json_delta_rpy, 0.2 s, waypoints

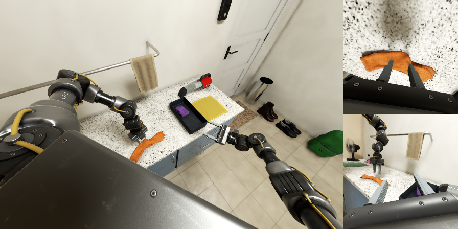R 540 -10 439, 0 100 9, 93 -3 38, 70. L 345 363 326, 3 0 -100, 96 -28 3, 40. Base. Head 25 52. Camera 119 32 1039, 56 26 -79, 42 -91 0

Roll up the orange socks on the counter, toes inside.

{"right": {"position": {"x": -0.4, "y": 0.0, "z": 0.2}}, "left": {"position": {"x": 40.0, "y": -1.5, "z": 1.8}, "rotation": {"roll": 0.4, "pitch": 2.5, "yaw": -5.5}}, "base": {"forward": 0.0, "left": 0.1, "turn_left": 0.0}, "head": {"pan": -0.1, "tilt": 0.0}}
